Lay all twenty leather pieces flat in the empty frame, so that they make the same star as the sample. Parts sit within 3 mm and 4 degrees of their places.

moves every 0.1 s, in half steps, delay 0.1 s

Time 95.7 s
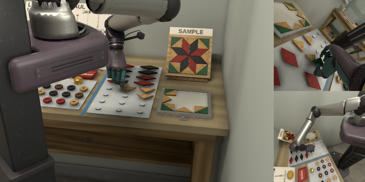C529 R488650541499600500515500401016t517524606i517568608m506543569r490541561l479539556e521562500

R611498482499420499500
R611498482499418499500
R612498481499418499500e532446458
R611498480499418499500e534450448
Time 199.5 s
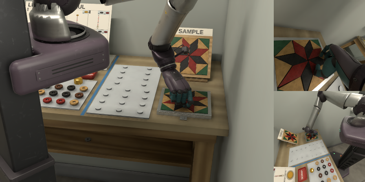C529 R539655507500600500554500416019t517522608i517570608m506543567r490541560l479541554e536538473

Rt500500499i499502500m500500505r500499504l500499504
Rt500501499m500500505r500499505
Rm500500504r500499503l501499503
R496500504r500500502
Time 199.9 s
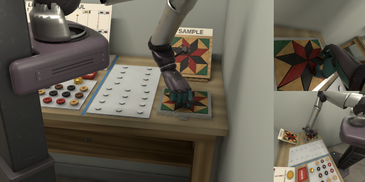C529 R539655507500600500554500416021t517521607i517572608m506543572r490540564l478540558e536538473

R493500507
R493500507i500500499l500500501
hold
R500500497
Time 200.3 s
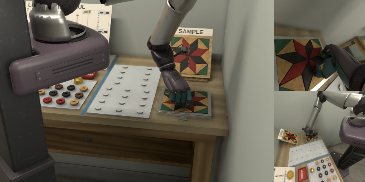C529 R538656508500600500554500416021t516521606i517572608m506543574r490540566l479539559e536538474

R504500490
R509498486
R510498485
hold
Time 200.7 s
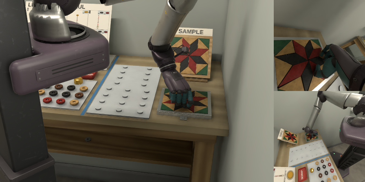C529 R539656506500600500554500416021t516521606i517572607m506543574r490540566l479539560e536538473

hold
hold
hold
R497486497
R496474498t499496500i499505500
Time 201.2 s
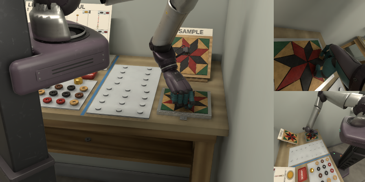C529 R540656506500600500554500416021t516521606i517572607m506543574r490540566l479539560e537537472

R481460510t499495500
R463456522e496480510
R437468538t500498500
R420482549
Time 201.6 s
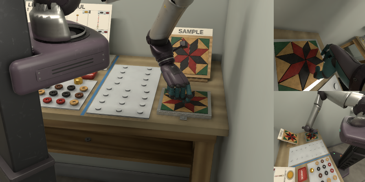C529 R536649508500600500554500416028t516517607i516577607m506543574r490540566l479539560e536534472

R408486558
R404480559
R403474560
R403472557
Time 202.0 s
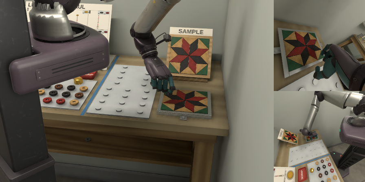C529 R521646518500600500554500416028t516517607i516577607m506543574r490540566l479539560e533535481

R408472555e470512562
R417474549
R437480538
R456486526
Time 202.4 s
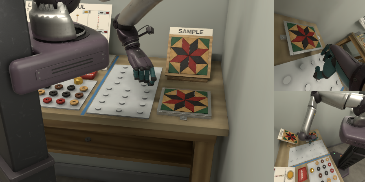C529 R506642527500600500554500416028t516517607i516577607m506543574r490540566l479539560e528536492

R476492512
hold
hold
R499498499
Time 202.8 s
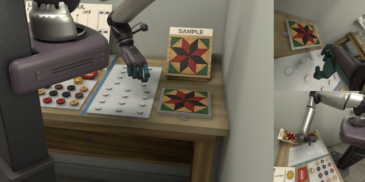C529 R502641530500600500554500416028t516517607i516577607m506543574r490540566l479539560e526536496

hold
hold
hold
hold
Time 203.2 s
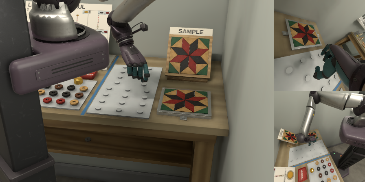C529 R501641530500600500554500416028t516517607i516577607m506543574r490540566l479539560e526536496

hold
hold
hold
hold
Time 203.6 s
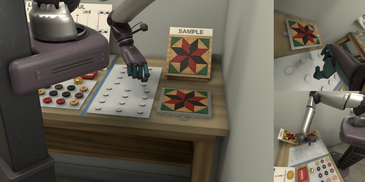C529 R501641530500600500554500416028t516517607i516577607m506543574r490540566l479539560e526536496

done
